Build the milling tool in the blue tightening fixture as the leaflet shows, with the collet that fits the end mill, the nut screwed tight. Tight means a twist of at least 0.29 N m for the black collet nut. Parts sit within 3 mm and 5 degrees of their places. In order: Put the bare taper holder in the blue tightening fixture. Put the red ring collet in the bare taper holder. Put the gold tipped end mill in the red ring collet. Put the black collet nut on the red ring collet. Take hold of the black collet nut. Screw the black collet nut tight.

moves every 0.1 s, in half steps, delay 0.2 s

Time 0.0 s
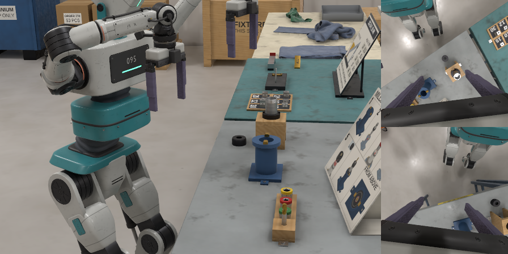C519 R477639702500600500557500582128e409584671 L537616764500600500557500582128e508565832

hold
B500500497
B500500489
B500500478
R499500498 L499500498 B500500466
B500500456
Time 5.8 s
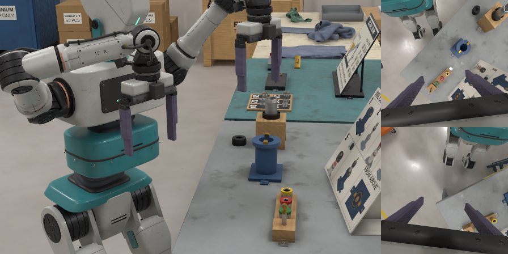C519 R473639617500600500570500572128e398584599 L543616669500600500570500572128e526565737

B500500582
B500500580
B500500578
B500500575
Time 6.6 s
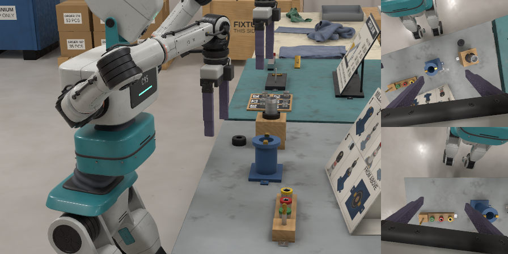C519 R514639651500600500529500596128e456584600 L552616729500600500528500596128e505565782

B500500552
B500500545
L501500497 B500500539
B500500532
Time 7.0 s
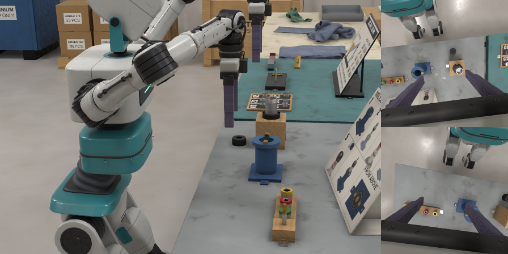C519 R524639667500600500512500599128e476584607 L547616751500600500512500599128e491565795

B500500525
R501500497 B500500518
L501500497 B500500511
R499500498
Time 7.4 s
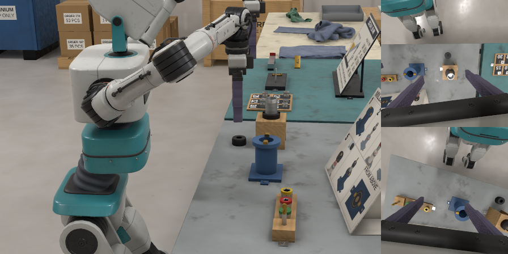C519 R528639676500600500503500600128e487584613 L544616761500600500503500600128e483565802

hold
hold
hold
R507510489500500500460 L508514502500500500460e512512505
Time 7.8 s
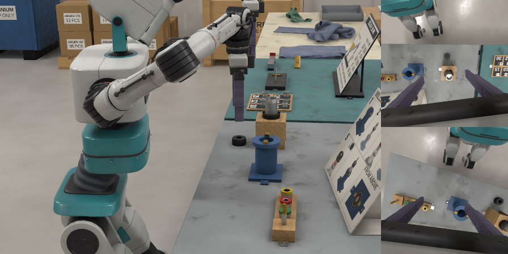C519 R528639677500600500502500600128e489585614 L543616763500600500501500600128e482565802

R517524474500500500460 L518530503500500500460e525524511
R533542453500500500460 L535554505500500500460e531530510
R545554437 L549572509500500500460e534530503
R551562427500500500460 L554584513500500500465e542542506
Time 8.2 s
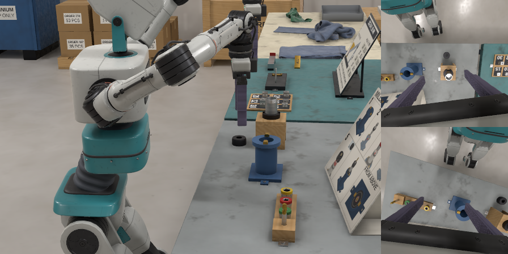C519 R531642673500600500501500600128e489586612 L546620763500600500501500600111e484568804

R550566426500500500460 L554588513500500500500e543552507
R551566427500500500463 L547590510e539550508
R551564425 L539586508e534552511
R551564425 L524566505e523540512
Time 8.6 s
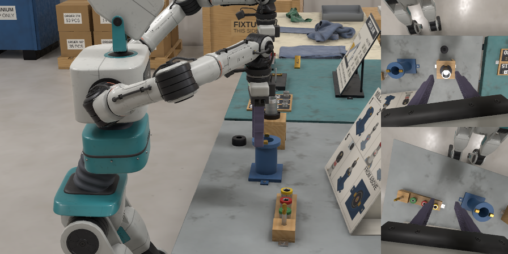C519 R542656658499600501501499600052e488595606 L558639766499600500501500600066e493577805

R549566428 L510544501
R546570435 L502518499
R537576444 L500506500
R524564466 L500500500
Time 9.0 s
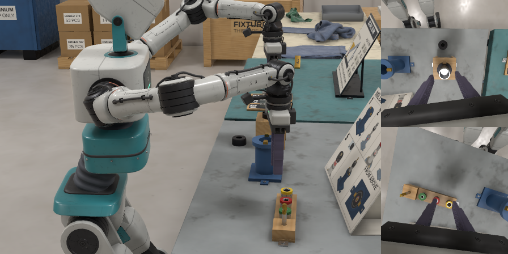C519 R553671642499600501501499600048e489603602 L562652767500600500501500600066e499585806

R513544486
R505522497
R500506500
R498500501499500498500
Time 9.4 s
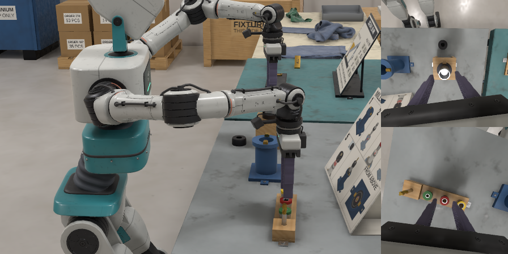C519 R558683635499600500501500600048e491610602 L562652767500600500501500600066e498585807

hold
hold
L500514500
L500528500
